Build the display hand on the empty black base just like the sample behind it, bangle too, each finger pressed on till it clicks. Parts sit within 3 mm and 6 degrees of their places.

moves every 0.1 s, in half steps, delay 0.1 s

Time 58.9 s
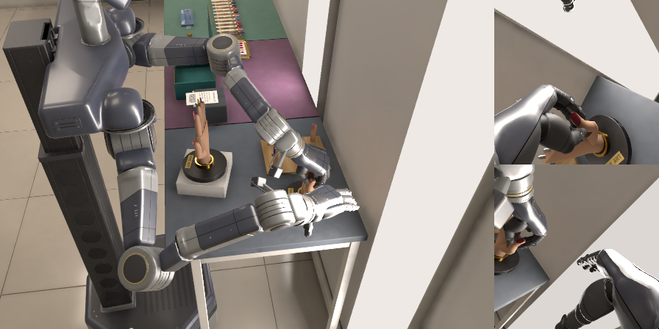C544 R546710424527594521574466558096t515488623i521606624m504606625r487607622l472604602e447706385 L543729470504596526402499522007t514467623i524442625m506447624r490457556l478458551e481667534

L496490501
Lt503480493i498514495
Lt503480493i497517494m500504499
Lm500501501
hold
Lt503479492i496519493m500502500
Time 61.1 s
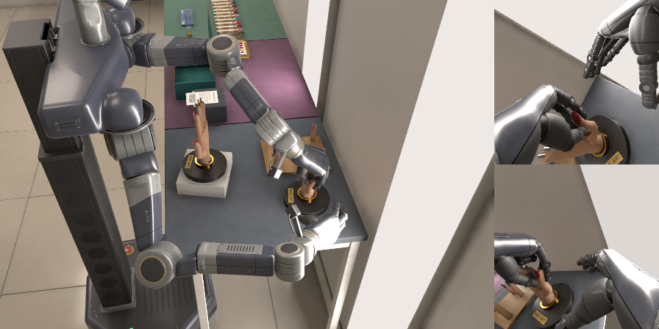C544 R544734449489541590598492516096t515488623i521606624m504606625r487607622l472604602e448727402 L543729470505596526402499521002t514464624i527442626m505452623r490457556l478458551e481667534

R495536532542510512500 Lt504480493m501500500
R495526524530508507500 Li495519492
R496516516517504506500 Lt503485495i495516494m500497502
R497506508508502503500 Lt503482493i494518493m500498501
Lt503480492i494521491m500500501
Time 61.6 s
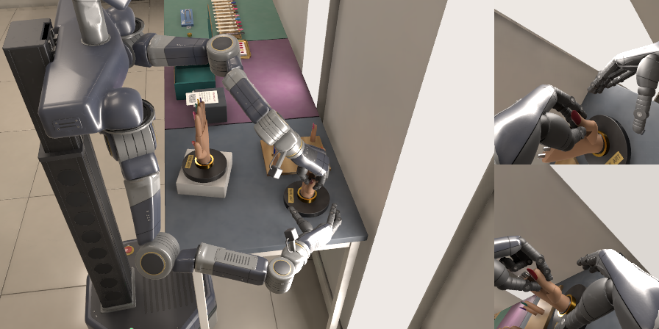C544 R544741457494508599600500506096t515488623i521606624m504606625r487607622l472604602e444736414 L543729470505596526402499522003t515464624i526441627m506451623r490457556l478458551e481667534

hold
hold
Lt504479492i491519492m500501500
Li490519491
hold
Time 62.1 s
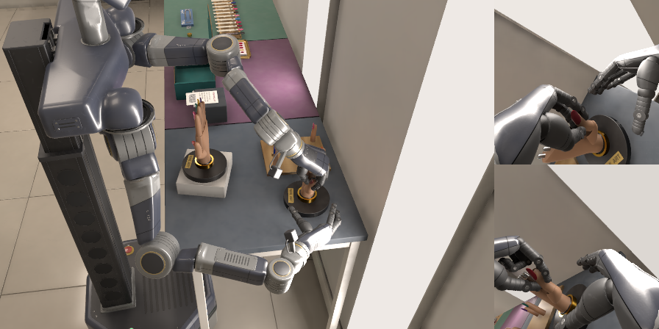C544 R544742457494507600600500506096t515488623i521606624m504606625r487607622l472604602e444736415 L543729470505596526402499521001t515464624i530445626m506452623r490457556l478458551e481667534

R497498503 Li492520491
Li497520492m501499500
Li501520493
hold
Li499523491m500498501
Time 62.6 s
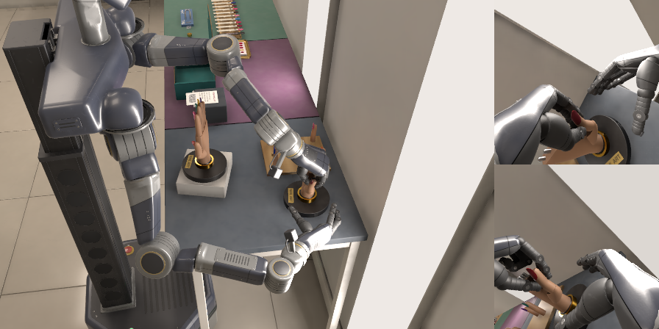C544 R544742457494507600600500506096t515488623i521606624m504606625r487607622l472604602e444736415 L543729470505596526402499522004t515464624i521439627m506452623r490457556l478458551e481667534

R499498501
Li495523490m500499501
Ri501500500m501500500r500484501l500495502 Li491522490m500500501
Ri502500500r500456492l502471507
Ri502500500m502500500r502439465l506443491
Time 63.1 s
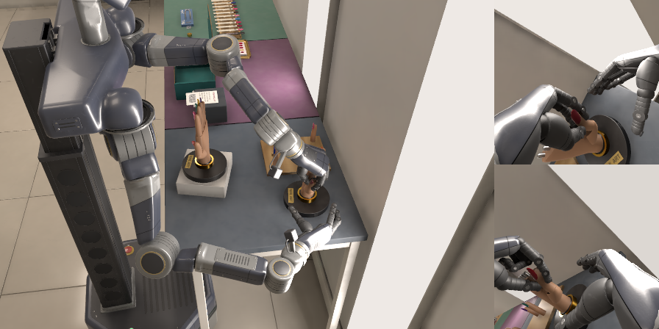C544 R544742457494507600600500506096t515488623i521606624m504606625r487606622l472604602e444736415 L543729470504596526402499521001t515463624i531445626m506451623r490457556l478458551e481667534

Rr503454448l507443463
Rl504469455
Rl500493469
Rl500500490 Lt505479491
Rt500502501i500496501m500498500r500501496l501500495 Lt505482493m500501500
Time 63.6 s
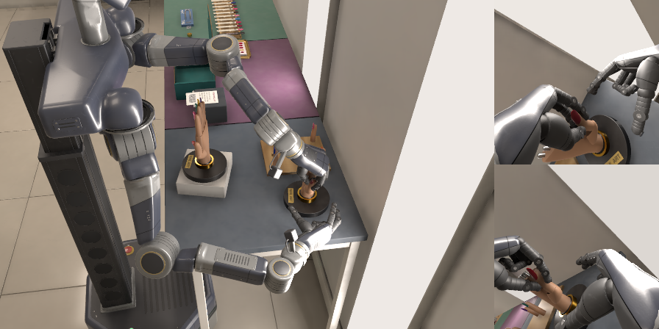C544 R544742457494507600600500506096t515488623i523606624m506606625r490540572l478538567e444736415 L543729470505596526402499521001t515464624i530445625m506451623r490457556l478458551e481667534

R497498514t500505501i500492501m500495500r500501496l501501497 Lt502492498i495507498m500501500
R497500528t500504501m500495500 Lt500501500i500499500m500499500
R497502540500498500500t500507501i501495500m500495500 Lt500502500i500498500m500498500
R495502547t500506500i501495500m500495500 Lt500503500i501498499m500496500
R495502549t500505500i500495500m500495500 Lt500503500i501497499m500495501
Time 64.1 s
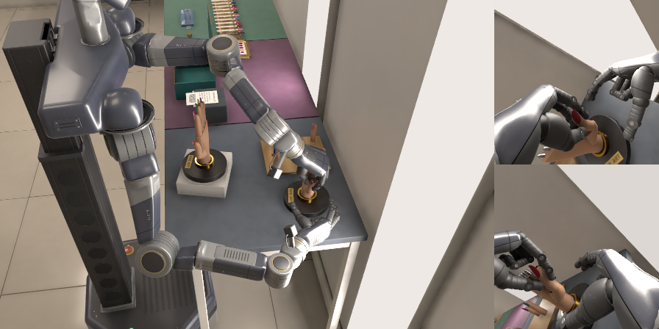C544 R544742462493507600600500507090t515493624i523597625m506601625r490540566l479539559e444737416 L543729470504596526402499522004t515466624i531443626m506451623r490457556l478458551e481667534

R497502545t500504500i500495500m500495500e499504507 Lt500510500i499489499m500483502r500502504l500501503
R497500540t500505500i500495500m500495500e501502504 Lt500508500i496488499m500478502
R497500534t500505500i500495500m500495500 Lt500505500i495492500m500481501r500502507l501502506
R494500531t500505500i500495500m500495500 Li496498501m500495501r500500504l500501503
R494500528t500505500i500495500m500495500 Li497501501m501502501r500500504l500500503
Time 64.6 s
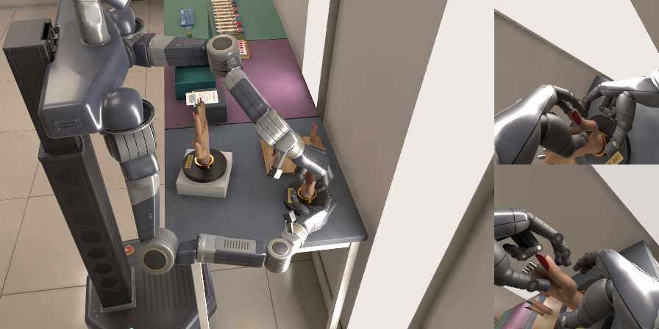C544 R543743472493507600600500507075t515501624i524589625m506593625r490540566l479539559e443739420 L543729470504596526402499522028t514474624i529432624m506432624r490459559l478459554e481668534

R496500518t500505500i500495500m500495500 L497498500500496500500i497501500l500500502
Rt500505500i500495500m500495500 L497498500500492500500m500502500r500500502
Rt500504500i500495500m500495500 L497498500500490500500
Rt500504500i500495500m500495500 L496496501501490501500r500501501l500500501
Rt500504500i500495500m500495500 L496496501503488500500r500501501
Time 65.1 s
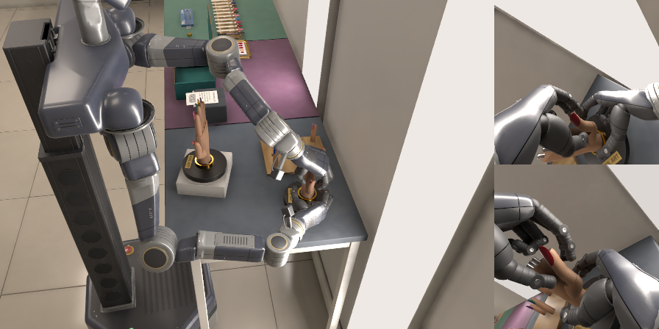C544 R543743477493507600600500507060t515509624i524581625m506586625r490540566l479539559e442740421 L543729470503596526402498518029t515475624i524432625m506431625r490459565l478460558e480668532

Rt500504500i500495500m500495500 L497496500501488499500
Rt500504500i500495500m500495500 L499498501501488499500l501501501
Rt500504500i500495500m500495500 L497498503501488501500
R499498501t500504500i500495500m500495500 L496498501501488501500
Rt500504500i500495500m500495500 L497498500503488500500
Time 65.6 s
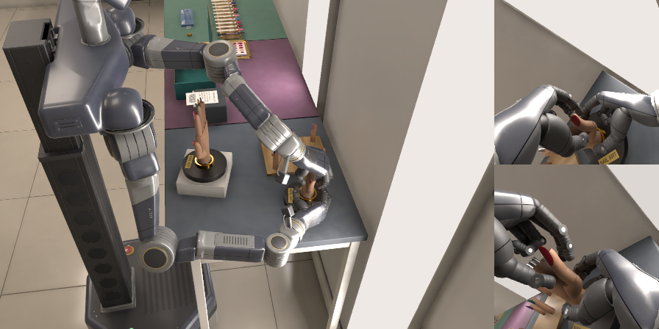C544 R543743477493507600600500507045t515515624i524573625m506577625r490540566l479539559e442739421 L543729470499596528400498506029t515475624i523431625m506431625r490460566l479461560e479668527

Rt500504500i500495500m500495500 L497498500501490499500
Rt500504500i500495500m500495500 L496496501500490500500
Rt500505500i500495500m501495500
Rt500505500i500499500m501495500 L497498500500498500500
Rt500505500i500501500m500498500
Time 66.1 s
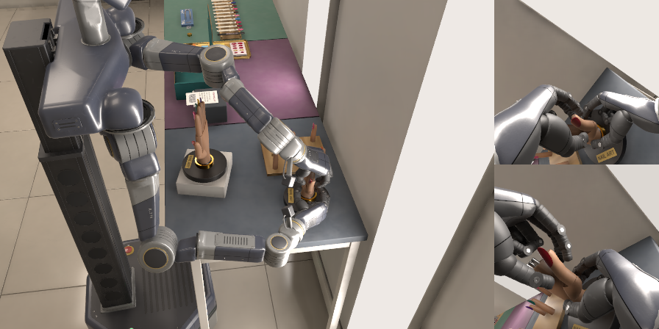C544 R543743477493507600600500507031t515521624i524566626m506569625r490540566l479539559e443739421 L542728470496596529400497496029t515475624i523431625m506431625r490460566l479461560e477669523

Rt499505500m500501500
Rt499505500
Rt501511497i499492498m500492497r500500499l500500499
Rt503525491i498484495m499483494r500500497l500500497
Rt505538483i497477492m499477490
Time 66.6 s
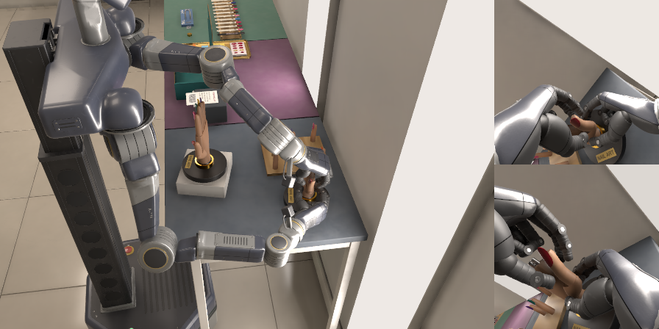C544 R543743477493507600600500507026t515527625i524567626m507569626r490540566l479539559e442739421 L542728470496596529400497496029t515475624i523431625m506431625r490460566l479461560e477669522

Rt504536484i497479493m499479491r500500497l501500497 Lt500499500i500501500m500503500
Rt503529489i497484495m499484494r500500497 L497500503501500499500t500496500i500504500m500505500
Rt503526490i497486495m499485494r500500497l501501498 L497500503501502499500m500505500
Rt503528489i498484494m499484493r500500497l500500498 L497500503501502499500t500496500i500504500m500505500
Rt503532486i498482493m499482492r500500497l500500498 Lt500497500i500504500m500505500
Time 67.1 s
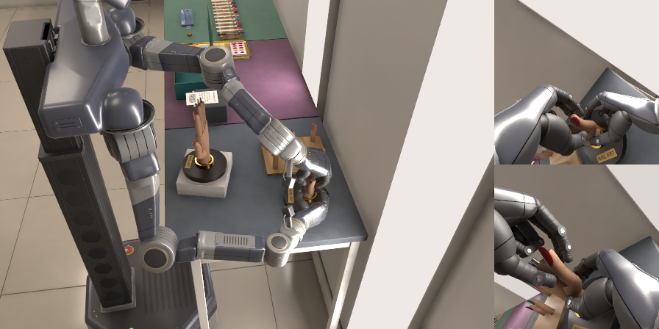C544 R543743477493507600600500507023t515528624i523565626m506567625r490540561l479540555e442739421 L543729470497595530400498497022t515472624i523435625m506436625r490460566l479461560e477669522

R496498501500498500500t504536484i497480492m499480491l500500498 Lt500497500i500504500m500505500
Rt503531488i497483494m499483493r500501497l500501498 Lt500497500i500504500m500505500
Rt503530488 L496498501t500497500i500504500m500505500
Rt504534485i498481493m499481492l500501499 Lt500501500i500505500m500505500
Rt505537483i497479492m500479491r499501499l500501499 Lt501497499i500502499m500502499
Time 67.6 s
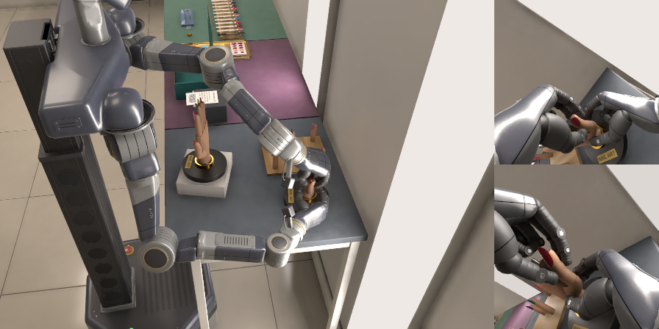C544 R543743477493507600600500507023t515528624i524565625m506567625r491541557l479540552e443739421 L543729470497595530400498497013t515469624i524439625m506442626r490460566l479461560e477669522

Rt504532486i497482493m500482492 Lt502480493i498508497m500508495r500500498l500499498
Ri497483494m500483493r499502499 Lt504465485i497514494m499514491r500500497l500500497
Rt504532487 Lt505461480i497519492m499518489r500500497
R497500503t504535484i497480492m499481491 L496494501r500500497l501500497
R496502504t504537483i496479492m499480491 L497490503t505463481i495522490m500516491r500500497e499492496
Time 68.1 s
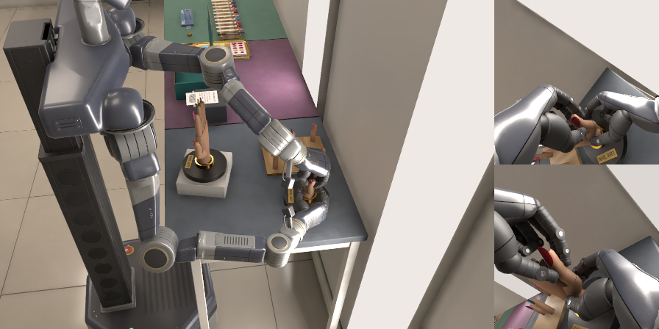C544 R543743477493507600600501507023t515528624i524565625m506567625r490542556l478542551e443739421 L543729470497595530400498497008t515466624i524441625m506444625r490460564l479461557e477669522

R494504503 L497484503t504467483i492525489m500506498r500500497l501499498e499488499
R494508503 L500478503t505466481i491521491m500507497r500500497l500500498
R494510503 L501476501
R496512501 L504474501t505466481i493525490m499508496r500499497l500500498
R496512501 L504474504i495528488l500499498
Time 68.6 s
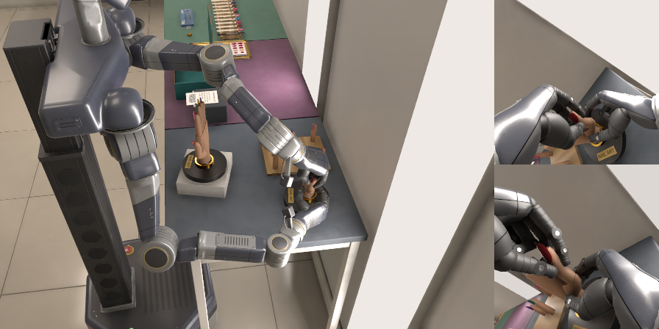C544 R543743477493506600600500507022t517529624i523566626m506567625r490543556l478542551e443739421 L542728470496595530400497497000t516458622i525438627m505457619r490460559l479460554e477668522

Rt501536484i497477491 Li494528488m499510495
Lt503466480m499511494r499499499l500499499
hold
L503478500
R496512501 L504474501t504465480i492528488r500498499l500499499
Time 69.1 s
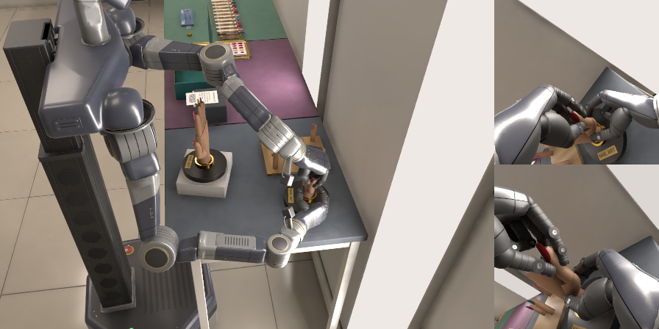C544 R543743477493506600600500507022t518529624i525566626m506566625r490543556l478542551e443739422 L542727470496595530400496497000t517458623i527439627m505458621r490459557l478459552e477668523

R496514501 L504468501
R494514503
L500494503t503468481m499506496
Lt502475487i493526490m500503499
Rt499536484 Lt502477488i494525490m500502499
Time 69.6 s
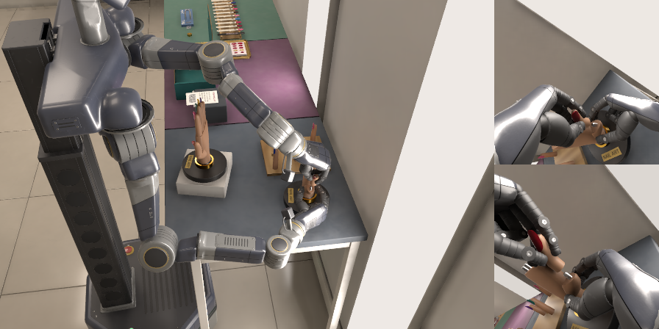C544 R543744477493506600600499507022t518529624i525566626m506566625r490543556l478542551e443739422 L542723470497595530400498497000t517456622i526438628m505461619r490457556l478458551e477666522

Lt502477489i491523491
R496508504 L497498503497502500500i492512495m500503499
R496504504 L496498504496506501500
R496502504 L496498504494508503500i495519492
L494498503493508504500
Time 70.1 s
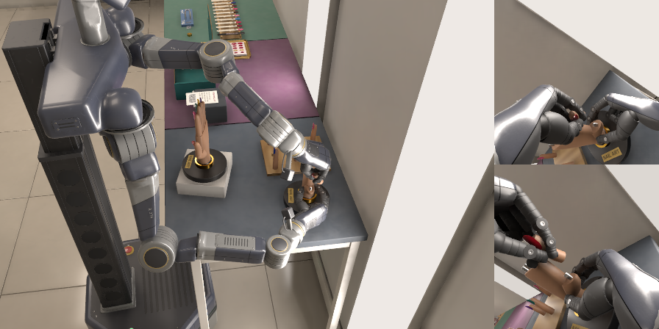C544 R543744477493506600600500507022t517529624i525565626m506566625r490543556l478542551e443740422 L542723470497596529400498498000t516451621i526443626m505463619r490457556l478458551e478666524

L494498503491510503500t502480489m500502498
L494500503491510503500i494519492
L496500504493508504500t502479488m499502498
L494500503493508504500t502478488i493519492
L494498503493510504500t502478487
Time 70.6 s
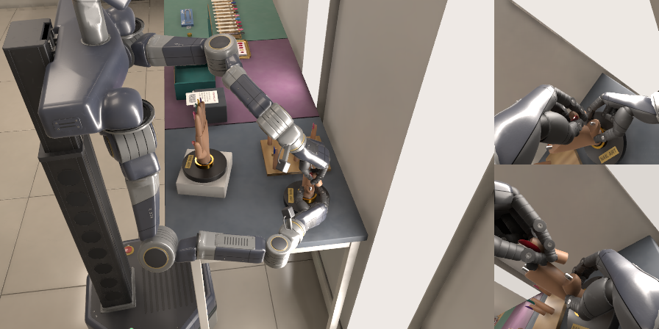C544 R543744477493506600600500507022t516529624i524565625m506566625r490543556l478542551e443740422 L542724470496597522400495508000t517451621i527446625m505462619r490457556l478458551e480665531

L494498503493510504500t502478487i493520492m500502499
L496498504493508504500t503477486i498525490m502489509
L496500504494508503500i495527488m502487510
Lt502482491i493518493m501494505
L499498501499502501500t502483491i494520492
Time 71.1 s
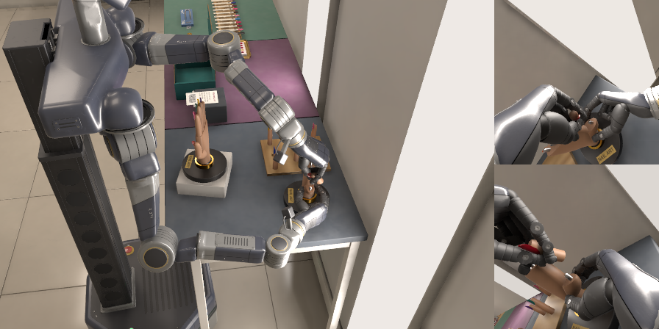C544 R543744477493506600600500507022t516529624i524565625m506566625r490543556l478542551e443740422 L541724470495598517402492517000t516449620i526443627m504470614r490457556l478458551e482666537

hold
hold
R497502503t499531487i497481493m499484493 L494498503499502504500
R496500501t499514496i499492498m500493498 L491498503497504511500t502487493i496518493m500490507e499494501
R496500501500500500500t500499500i500501500m500501500 L489496503496506516500t501491495i496516494m500488508e500498500
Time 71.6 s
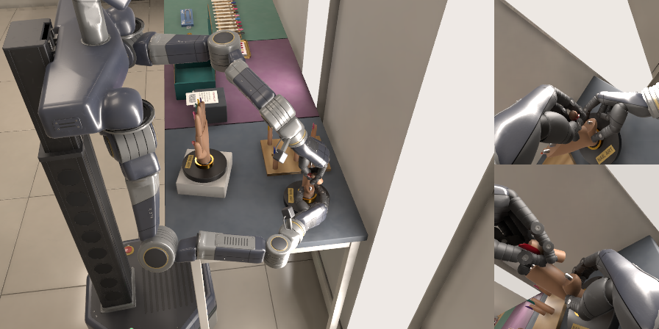C544 R543744477493506600600500507022t516529624i524565625m506566625r490543556l478542551e443740422 L541724470494598516402491518000t516449621i525442627m505471613r490457556l478458551e482666538

Rt500498500i500502500m501502500 L487494501496506518500t501494497i496514495m501488508
Rt500498500i500503500m500503500 L487496501496506521500t500495498i495513496
Rt500497500i499503500m500503500 L487496501494508520500t499497499i496513496m502488508
R499498501t500490500i499510500m500510500r500500503l500499503 L487498501496508516500
Rt499486500i499513500m500513500r500499504 L490498501498506513500t499497499m502487509
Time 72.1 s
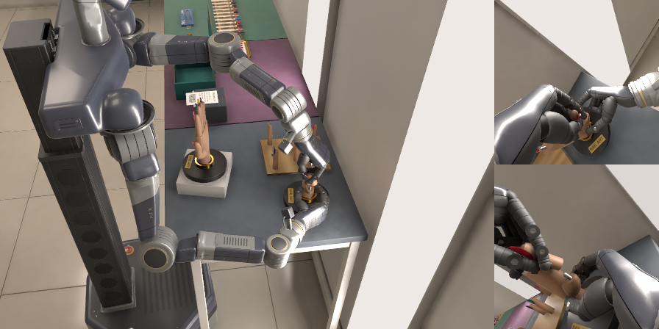C544 R543744477493506600600500507028t516526624i525569626m506569625r490543556l478542551e442740422 L538723470478597513406476524000t517450621i526441627m504469614r490457556l478458551e482667537

Rm500509500r500498507l501498506 Li495513496
L496498501m502488508
Rt500498500r500501503l500500503
Rr500500502l500500502
Rr500500502
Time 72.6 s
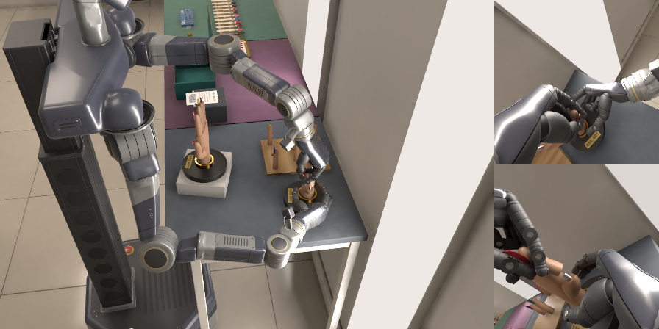C544 R543744477493506600600500507055t515512624i524582626m506582625r490541563l478539557e443740422 L536723470471595513409469528000t517450621i527440627m504469616r490457556l478458551e481667536

R497498506r500499502 L499498507500498500500 B500500498
R498498513500498500500l501500501 L500498514m502489507 B500500495
R501498521500496500500 L501498518500496500500 B500500491
R503498525500494500500 L503498525500494500500 B500500488
R502498531500494500500 L502498531500494500500t499496498i495515496 B500500485
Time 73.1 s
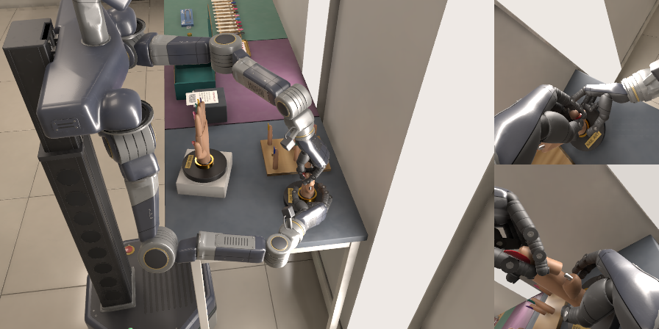C544 R543744477493506600600501507055t515511624i524582626m506582625r490541566l479539559e443740421 L536723470471595512409469527000t517450621i527440627m503469615r490457556l478458551e482667537

R502498537500494500500 L502498537500494500500 B500500482
R502498540499492499500e524490493 L502498540500492500500i495516495 B500500480
R502500542499492499500 L504500541500492500500m502489507 B500500479
R504500544500492500500 L505500542500492500500e504496535 B500500479
R505498545500492500500 L504498544500492500500e504492535 B500500479
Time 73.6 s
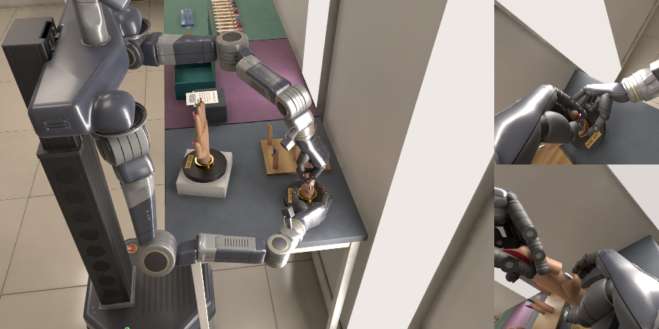C544 R543744477493506600600500507055t515511624i524582626m506582625r490541566l479539559e443738417 L536723470471595512409469528000t517451621i527440628m504469615r490457556l478458551e487667540

R504498544500492500500 L505498542500490500500 B500500479
R502498540500492500500 L505500540500492500500 B500500480
R504496535500494500500 L502498534500494500500t500496498m501490506 B500500482
R502498531500494500500 L502498531500494500500 B500500485
R501498527 L501498527500494500500 B500500488
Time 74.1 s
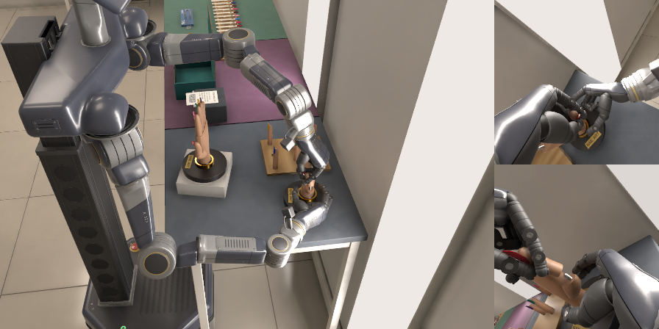C544 R543744477493506600600501507055t515511624i524582626m506582625r490541566l479539559e443737415 L536723470471595513409469528000t517451621i527441627m504469615r490457556l478458551e491666543

R500498520500496500500 L500498520 B500500491
R498500513 L501498513500498500500 B500500494
hold
R497498503 L497500503
hold
hold
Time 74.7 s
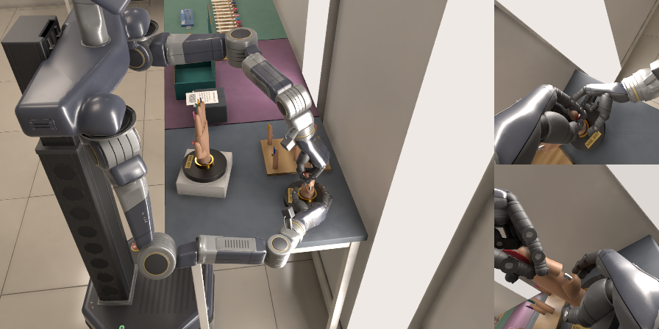C544 R543744477493506600600501507055t515511624i524582626m506582625r490541566l479539559e443736414 L536723470471595512409469527000t517451621i527441627m504469615r490457556l478458551e493666543

hold
L501500501501500507500
L504500501503498514500
L508502500504496518500
L508502500505498520500
L507502501504498518500
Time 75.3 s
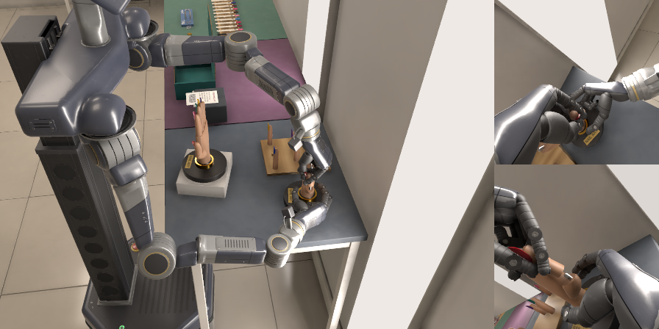C544 R543744477493506600600501507055t515511624i524582626m506582625r490541566l479539559e443736414 L537723470462592514412460525000t517451621i527441627m504469615r490457556l478458551e493667538

L504500501503498511500
L500500503501500507500
hold
hold
hold
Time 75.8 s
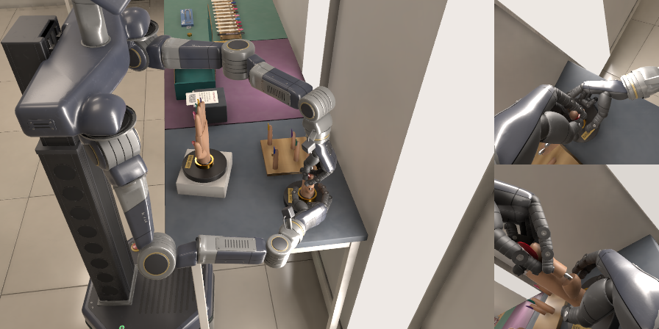C544 R543744477493506600600501507055t515511624i524582626m506582625r490541566l479539559e443736414 L538724470453587516417450524000t517451621i527441627m504469615r490457556l478458551e491668530

L500500503500500497500
L499502501t500497499
L497504503
L497506503
L499508501
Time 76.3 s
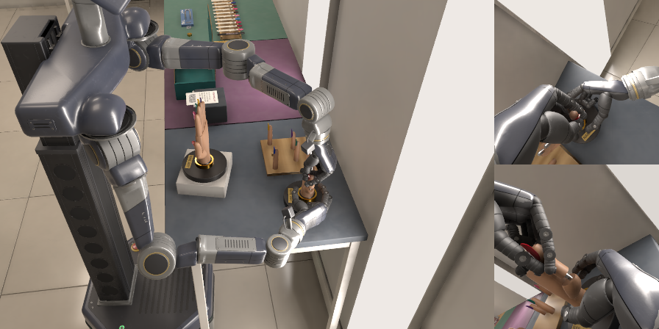C544 R543744477493506600600501507055t515511624i524582626m506582625r490541566l479539559e443736414 L539724470454587516416451524000t517451621i527441627m504469615r490457556l478458551e491668531

L499506501
L497502503
L497500503
hold
hold
L496502501t500498499i496511497m501493505
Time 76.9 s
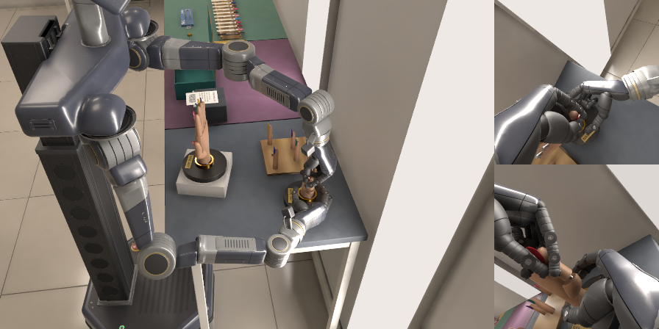C544 R543744477493506600600501507055t515511624i524582626m506582625r490541566l479539559e443736414 L539726470454587516416451524000t517451622i527441627m504469615r490457556l478458551e491669531

L497504503t500499500i499504499m500498502
L497504503t500501500i500499500m500499500
L497502503t500502500i500498500m499497500
Lt499504500i499497500m500495501
Lt499505500i499497499m500494502
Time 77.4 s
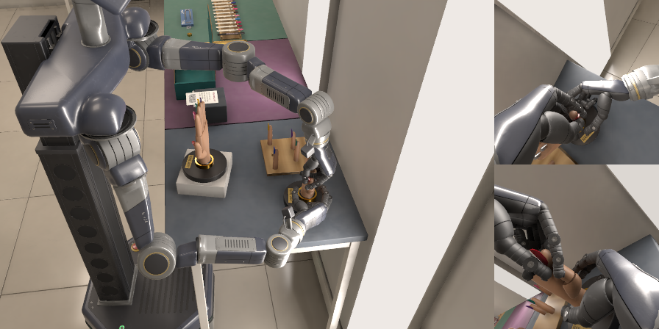C544 R543744477493506600600501507055t515511624i524582626m506582625r490541566l479539559e443736414 L539727470454587516416451524000t518452622i527439628m505470614r490457556l478458551e491670531

Lt498516502i498493498m501475508r500502504l500502504
Lt498526503i497486497m501458510r500501504l500501503
Lt497530503i497480496m501449508r500502507l501502506
Lt498520501i495484496m501447505l501500503
L503508497i494491497m501454504r500500503l500500503
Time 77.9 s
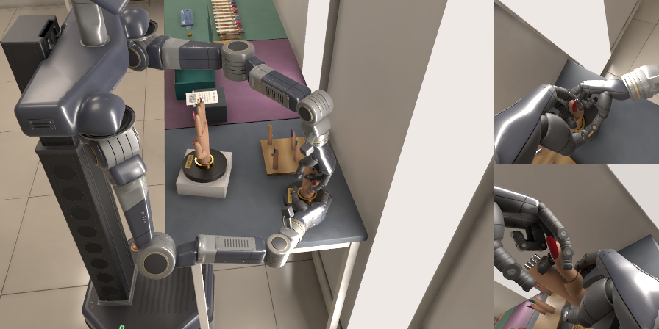C544 R543743477493506600600500507055t515511624i524582626m506582625r490541566l479539559e443736414 L538726471454587516416451524020t516472624i528423626m505449617r490458559l478460554e491670531

Li492499499m501461503r500500502l500500502
Li491505500m502464503r500500502
Lt500501500i492507501m504470502r500500503
Li492508502m505469503r500500503l500500501
Li492510502m506468503
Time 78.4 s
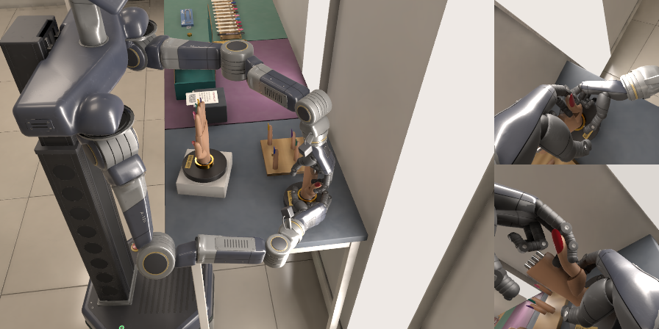C544 R542744477493506600600500507055t515511624i524582626m506582625r490541566l479539559e444736414 L538726470454588516416452524055t515486624i526409622m502424620r490460564l478460558e491669531

Li492512502m507467503
Li492514501m509466502l501501501
Li491515501m510465502r500500499
Li491516500m511464501
Rt500505500i500496500m500496500 Li491518499
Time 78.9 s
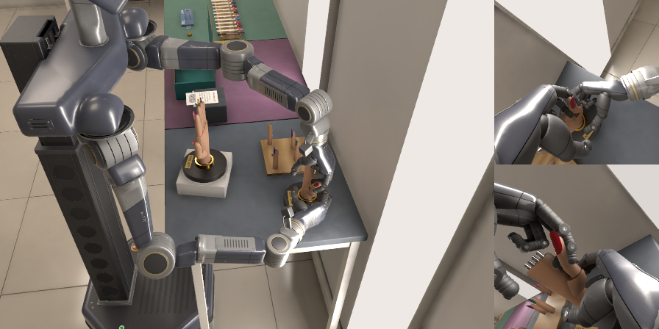C544 R542743477493506600600500507055t515511624i524582626m506582625r490541566l479539559e444736414 L538725470454588516416452524054t515487624i526411625m502425623r490460567l479461560e491669530

R503498497t500506500i500495500m500495500 L503510506i491519499m513463500
R507498493i500495500m500495500 L501508504i491520499m514462500
R509498492t500504500i500495500m500495500 L501506504i491522498m515462499
R507498493t500504500i500494500m500495500 L501504501i491523498m515463499
R504498496i500494500m500495500 L501504501i491525498m516464499
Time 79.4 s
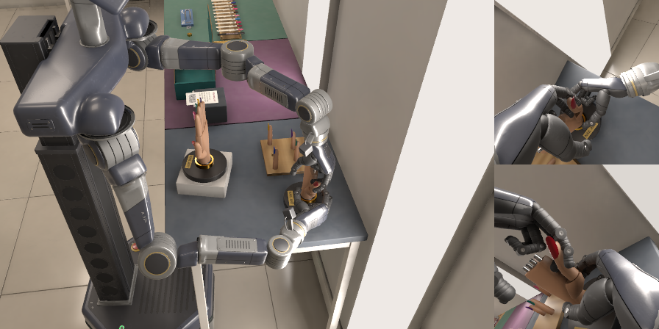C544 R544743476493506600600501507045t515517624i524577626m506576625r490541566l479539559e445736414 L538725470454587516416451524054t515487624i526411625m503425624r490460566l479461560e491669530

Rt499503500i500494500m500495500 Li491525497m516464498
Rt499503500i500494500m500495500 Li491526497m517465498
Rt500504500i500494500m500495500 Li491527496m518465498
Rt500504500i500494500m500495500 Li491529496m519465498
Rt500504501i500498500m500500499 Li491530495m520466498
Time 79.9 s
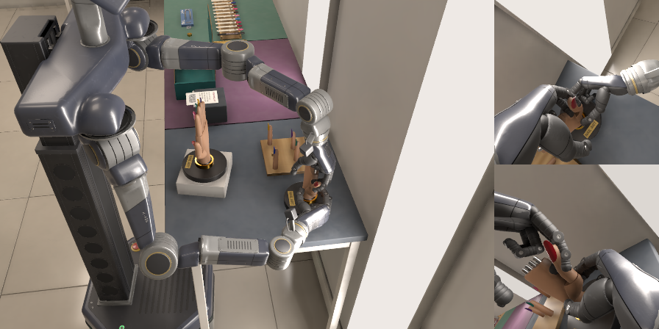C544 R544743475493506600600501507031t515522624i524567626m506569625r490541566l479539559e445735413 L538725470454587517416451523054t515487624i526413625m503423624r490460566l479461560e491669530

Rt500504500i500499499m500501499 Li491531495
Rt500505500
Rt500502499i500496499m500499500 Li491532494
Rt501511497i499490498m500494498r500500499l500500499 Li491532494m521466498
Rt502521493i498485496m500488496r500500497l500500497 L503504503i490533493
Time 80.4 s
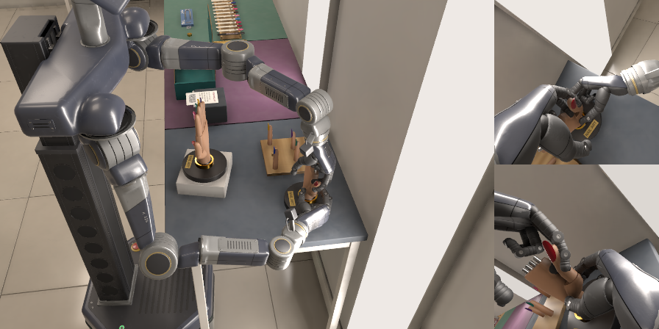C544 R544743475493506600600501507026t515527625i524567626m506569625r490541566l479539559e445736413 L538725470454587517416451523053t515487624i527414625m503423624r490460566l479461560e491669530

Rt502527490i497482494m499486494 L506502503497500500500i490534493
Rm499487495r500500497l501501497 L511500503497500497500i490534492
Rr500500497 L514498503497500491500
Rt502525491l501501498 L518494504497500486500i491534492
Rr500500497l500500498 L521492504497502480500
